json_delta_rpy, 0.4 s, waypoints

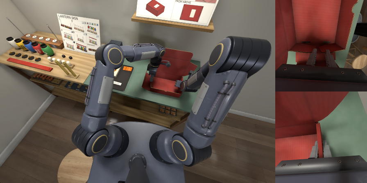R 502 -295 27, 60 -12 -79, -21 -98 -1, 11. L 506 -63 74, -16 3 -99, -96 20 17, 26. Base. Head 5 60. Camera 36 6 673, 50 4 -86, 9 -100 0

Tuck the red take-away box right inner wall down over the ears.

{"right": {"position": {"x": 0.7, "y": 2.1, "z": -20.0}, "rotation": {"roll": -0.4, "pitch": -0.4, "yaw": 0.1}, "grip": 0.08}, "left": {"position": {"x": 0.0, "y": 0.1, "z": -3.9}, "rotation": {"roll": 0.5, "pitch": 0.0, "yaw": 0.0}}, "base": {"forward": 0.1, "left": 0.1, "turn_left": 0.0}}
